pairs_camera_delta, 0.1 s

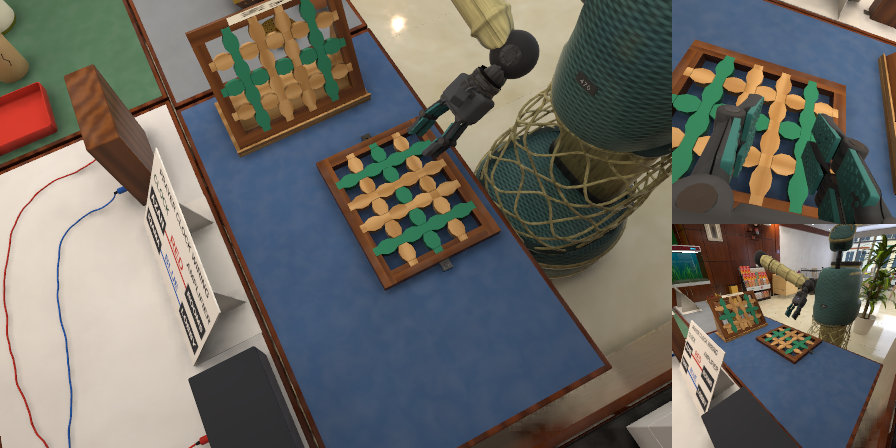R 193 -181 1013, -59 58 56, -43 -82 39, 50. Camera 1036, -7 -40 -91

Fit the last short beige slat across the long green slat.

done
